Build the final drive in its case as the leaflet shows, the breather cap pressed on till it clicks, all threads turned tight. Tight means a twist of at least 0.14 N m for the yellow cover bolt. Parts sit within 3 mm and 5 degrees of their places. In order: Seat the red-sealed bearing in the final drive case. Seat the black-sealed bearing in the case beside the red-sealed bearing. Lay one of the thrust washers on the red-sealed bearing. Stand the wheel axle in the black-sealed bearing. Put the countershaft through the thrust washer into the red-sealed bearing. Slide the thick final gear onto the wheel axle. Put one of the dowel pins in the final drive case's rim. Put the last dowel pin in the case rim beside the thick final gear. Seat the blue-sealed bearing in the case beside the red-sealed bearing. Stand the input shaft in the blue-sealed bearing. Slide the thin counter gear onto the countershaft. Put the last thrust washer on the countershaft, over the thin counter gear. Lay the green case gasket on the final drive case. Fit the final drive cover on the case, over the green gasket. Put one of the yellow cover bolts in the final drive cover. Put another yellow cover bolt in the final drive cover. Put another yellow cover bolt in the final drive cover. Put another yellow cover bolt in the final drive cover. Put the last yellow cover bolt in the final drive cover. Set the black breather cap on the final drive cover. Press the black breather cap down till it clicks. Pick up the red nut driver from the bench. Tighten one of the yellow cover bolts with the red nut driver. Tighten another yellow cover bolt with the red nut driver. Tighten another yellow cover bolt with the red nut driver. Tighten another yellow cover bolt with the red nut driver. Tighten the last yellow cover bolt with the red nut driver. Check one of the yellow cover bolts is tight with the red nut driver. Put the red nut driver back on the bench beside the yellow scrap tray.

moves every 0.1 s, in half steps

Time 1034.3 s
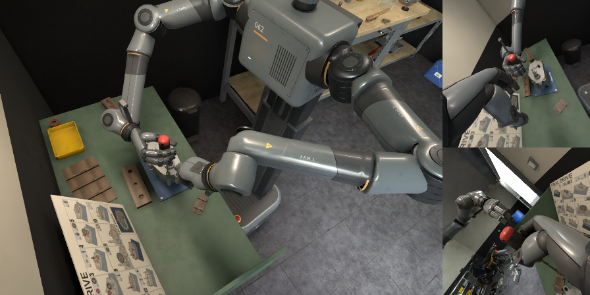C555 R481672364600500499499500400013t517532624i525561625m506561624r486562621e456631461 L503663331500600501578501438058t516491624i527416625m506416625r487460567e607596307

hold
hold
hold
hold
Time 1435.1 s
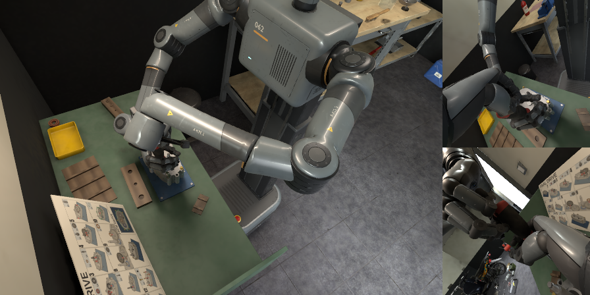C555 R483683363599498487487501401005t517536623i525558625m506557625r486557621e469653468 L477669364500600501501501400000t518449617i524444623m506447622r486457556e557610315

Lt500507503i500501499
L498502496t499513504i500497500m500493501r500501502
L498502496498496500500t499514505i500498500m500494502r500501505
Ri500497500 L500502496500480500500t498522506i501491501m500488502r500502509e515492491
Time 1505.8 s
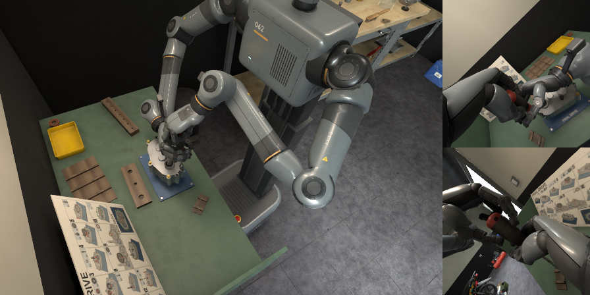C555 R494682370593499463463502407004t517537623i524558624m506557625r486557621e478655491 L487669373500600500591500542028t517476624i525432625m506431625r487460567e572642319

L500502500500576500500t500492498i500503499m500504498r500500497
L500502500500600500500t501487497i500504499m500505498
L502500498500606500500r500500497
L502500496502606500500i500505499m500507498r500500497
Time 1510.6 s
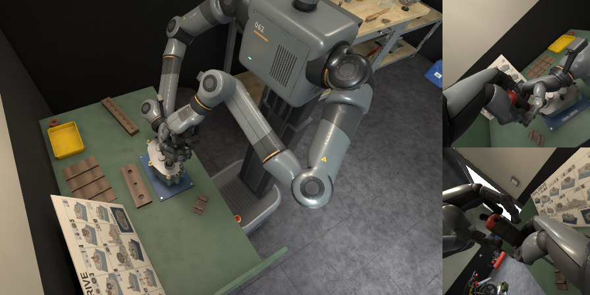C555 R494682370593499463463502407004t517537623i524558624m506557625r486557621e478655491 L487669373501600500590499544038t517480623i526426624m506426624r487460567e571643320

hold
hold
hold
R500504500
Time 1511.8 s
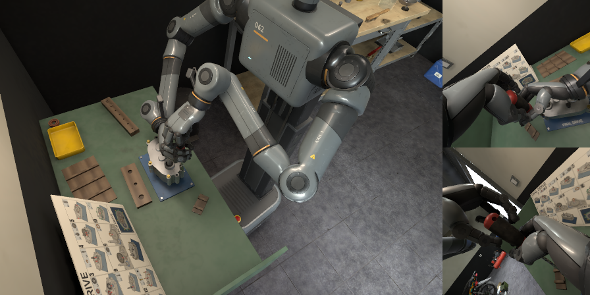C555 R494683370593499463463502407004t517537623i524558624m506557625r486557621e478656490 L487669372500600501569499572038t517480623i526426624m506426624r487460567e565647326

L500498500498466498500t500496500i500504500m500504500
Lm500504500
L500500500500502500500t500496500i500504500m500504500
Lt500497500i500504500m500504500
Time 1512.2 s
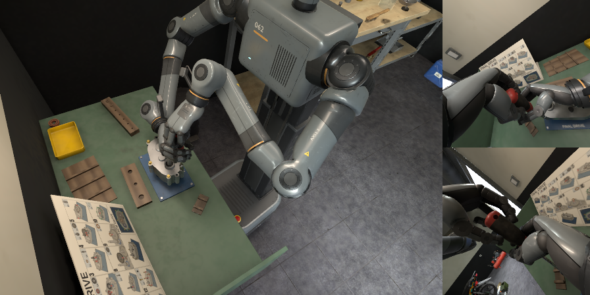C555 R494683370593499463463502407004t517537623i524558624m506557625r486557621e478656490 L487669372500600500563500578030t517477623i526430624m506431624r487460567e562647328

L502500500500504500500t500502500i500499500m500504500
L500500500500512500500t500498500i500501500m500501500
L500500500500548500500t501493499i500502499m500501499r500500498
L500500500500586500500t501490498i500504499m500501499r500500497e565458439
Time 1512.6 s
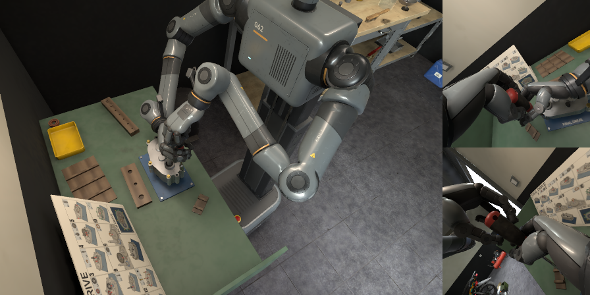C555 R493683370593498463463501407004t517537623i524558624m506557625r486557621e478656490 L487669373501600500580499560028t517476623i526430624m506432624r487460566e565645325

L504500498502606500500t501493499i500503500
L504500496502610500500i500504499m500502499r500500497
L502500498502608500500t500493499i500505499m500503499r500500497
L500500500502608500500t500491498m500504499
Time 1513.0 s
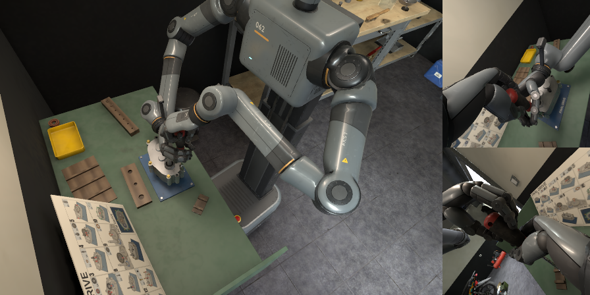C555 R494683370593499463463502407004t517537623i524558624m506557625r486557621e478655490 L488670372501600499600499493027t517475623i526431624m506432624r487460563e580634313

L498498500502606500500t500489497i500505499r500500497
L498500500502604500500t501492498i500504499m500503499
L498500498502604500500t500497500i500502500m500501500r500499500
L500498498502600500500t500501500i500499500m500499500r500500502
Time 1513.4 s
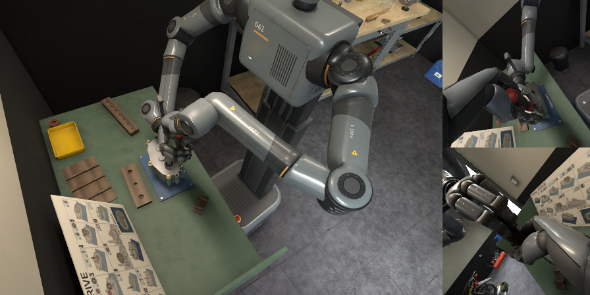C555 R494683370593499463463502407004t517537623i524558624m506557625r486557621e478656490 L487670372500600499557499418027t517475623i526430624m506432624r487459560e578623309

L500498500504570500500t500502500
Lt500502500i500498500m500498500
L500500502500474498500t500502500i500498500m500497500
L502500500498426500500t500503500i500497500m500497500
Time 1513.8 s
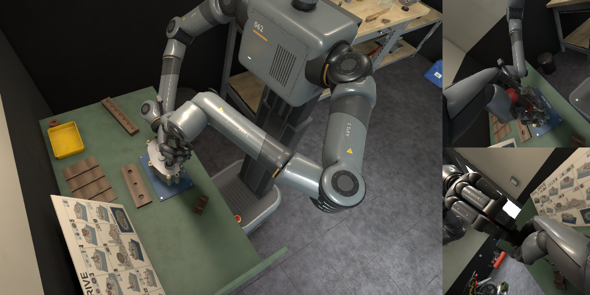C555 R493683370593498463463502407004t517537623i524558624m506557625r486557621e478656490 L487670372501600499554499416032t517478623i526428624m506430624r487459562e575622310

L504500500500402500500i500498500m500497500r500500501e548532498
L504498502502396502500m500498500r500500502e539560509
L500500502500394502500m500498500r500500503
L498500504498392502500t500501500r500500503
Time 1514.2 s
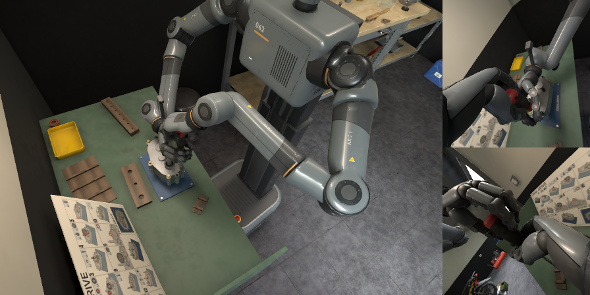C555 R494683370593499463463502407004t517537623i524558624m506557625r486557621e478656490 L488670372501600500597499478036t517480623i526427624m506427624r487460564e582631311

L496500504498390502500
L498498502500390502500
L500498500500416502500t500495500i500504500m500504500r500500501e443526534
L500500500498460500500
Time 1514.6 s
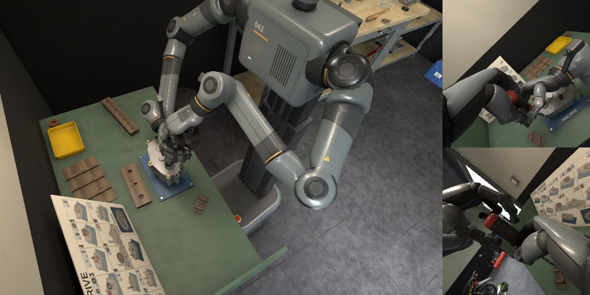C555 R493683370593499463463501407004t517537623i524558624m506557625r486557621e478656490 L487669373500600501590500544033t517478623i526428624m506428624r487460566e572641318

L500500500498492500500
Lt500497500i500504500m500504500
L502498498500504500500t500497500i500504500m500504500
L500500500500504500500t500497500m500504500
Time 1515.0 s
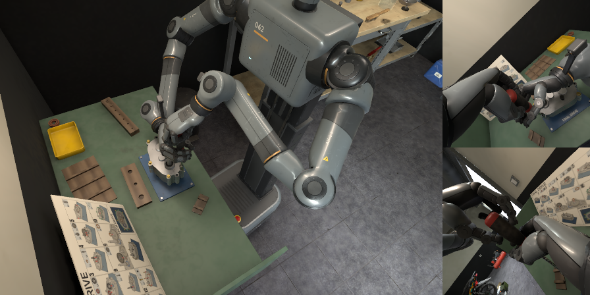C555 R494683370593499463463502407004t517537623i524558624m506557625r486557621e478656490 L487669372500600501590499543026t517475623i525432624m506433624r487460567e571640319

L500500502500528500500t500498500i500499500m500499500
L500500502500568500500t501493498i500501499m500501499r500500498
L502500498500596500500t501488497i500504499m500503498r500500497
L502500496500606500500i500506499m500505498e545438461
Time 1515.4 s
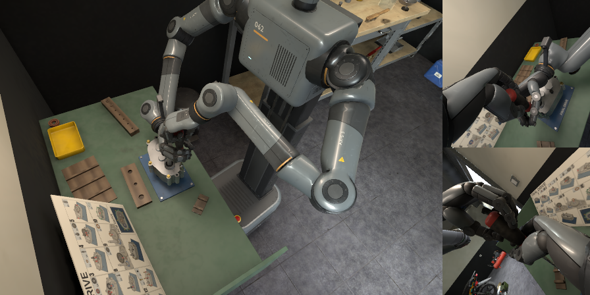C555 R494683370593499463463502407004t517537623i524558624m506557625r486557621e478656490 L487670373501600499600499491024t517473623i525432624m506432624r487459564e579635314

L502500498502606500500i499507499m500506499r500500497
L500498498502604500500m500506499r500500497
L498500500502602500500t500494499i500503499m500503499r500500499
L496500500502600498500t500499500i500499500m500500499r500500501
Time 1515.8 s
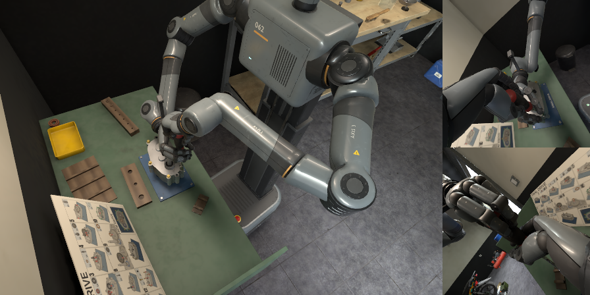C555 R494683370593499463463502407004t517537623i524558624m506557625r486557621e478656490 L487670372500600499565499424024t517473623i525433624m506433624r487460562e580622309

L498498500502586498500t500501500i500498500m500498500r500500502
L500498500504550500500t500501500i500498500m500498500
L502498502502502500500t500502500i500498500m500497500
L502500500500450500500t500502500i500497500m500497500
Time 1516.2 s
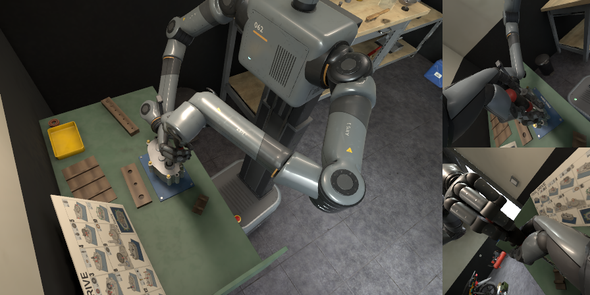C555 R493683370593498463463502407004t517537623i524558624m506557625r486557621e478656490 L487670372500600500547500412029t517475623i526430624m506430624r487459564e574620310

L504500500500416500500t500503500i500497500m500497500e545514493
L504500502500402500500t500504500i500497500m500498500r500500502e544548503
L502500502500396500500m500498500
L498500502500394500500t500503500r500500502
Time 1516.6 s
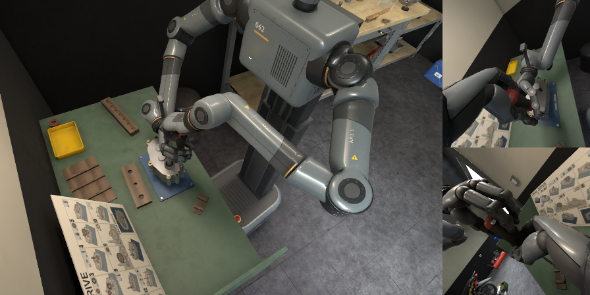C555 R494683370593499463463502407004t517537623i524558624m506557625r486557621e478656490 L488670372502600500594498466036t517479623i526427624m506427624r487460565e582628310

L496500504498392502500
L498500504498390502500r500500501
L500500502498394502500t500498500i500501500m500501500e437548543
L500498500498432502500t500495500i500504500m500504500
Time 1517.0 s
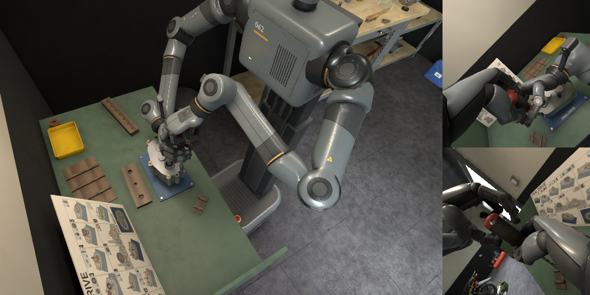C555 R494683370593499463463502407004t517537623i524558624m506557625r486557621e478656490 L487670373501600501591499541036t517479623i526427624m506427624r487460566e574639317

Le479502508
Lt500496500i500504500m500504500
Lt500497500i500504500m500504500
Lt500502500i500504500m500499500
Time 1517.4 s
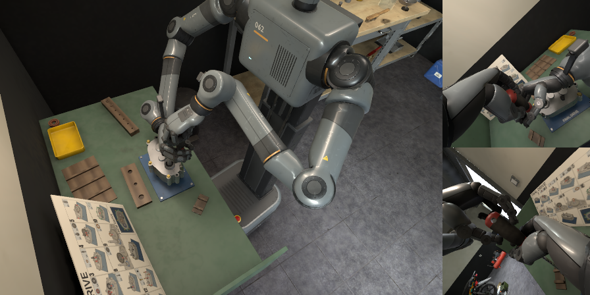C555 R494683370593499463463502407004t517537623i524558624m506557625r486557621e478656490 L487669372500600500590500544028t517476623i525432625m506431624r487460566e571640318

Lt500499500i500499500m500499500
Lt500493499i500501500m500502500r500500499
Lt501489498i500502499m500504499r500500497
L500500500500522500500t500495499m500503499
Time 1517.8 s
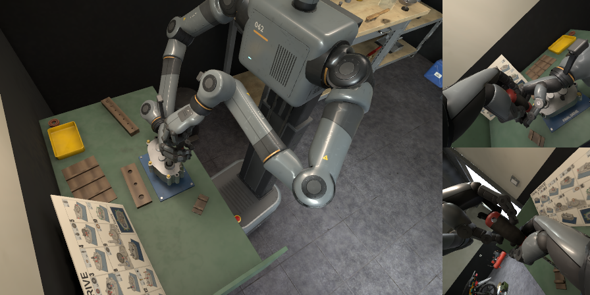C555 R493683370593499463463502407004t517537623i524558624m506557625r486557621e478656490 L487669373500600500591500542027t517474623i525431624m506430624r487459565e571640318

L500500500500566500500t501495499m500504499r500500497
L502500500500600500500t500494499i500504499m500504499r500500497
L502500498502608500500t501492498m500504499
L500500498502606500500t500490498i500505499m500505499r500500497
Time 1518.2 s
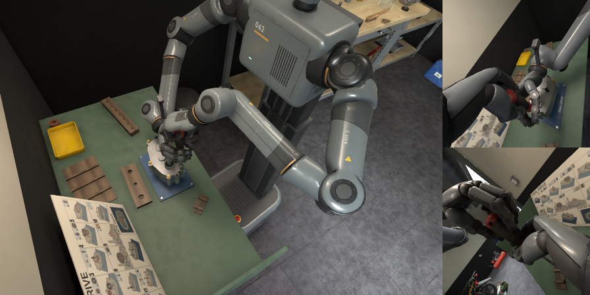C555 R494683370593499463463502407004t517537623i524558624m506557625r486557621e478656490 L487670373501600499596499473026t517474623i525432624m506431624r487459561e581631312

L498500498502604500500t500489497m500505498r500500497
L498500498502602500500t500494499i500503500m500503499r500500499
L498500498502600498500t500501500i500499500m500499500r500500502
L500498502502590500500t500503500i500498500m500499500
